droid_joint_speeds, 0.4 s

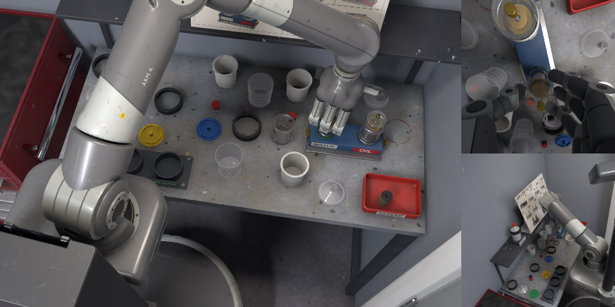R joints 9 55 -51 91 29 69 100, 498 -407 127, -2 1 -100, -98 22 2, 43, tips 0 -31 176, 30 24 177, 0 35 178, -30 24 177. Torso joints 857. Base. Camera -183 -330 1199, 43 12 -90, 24 -97 -1

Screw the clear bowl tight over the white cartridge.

[-0.19, 0.28, -0.44, 0.01, 0.36, 0.35, 1.61, 0.82, 0.000, 0.000, 0.000, 0.000, 0.000, 0.000, 0.000, 0.000, 0.000, 0.000, 0.000, 0.000, 0.000, 0.000, 0.000, 0.000]
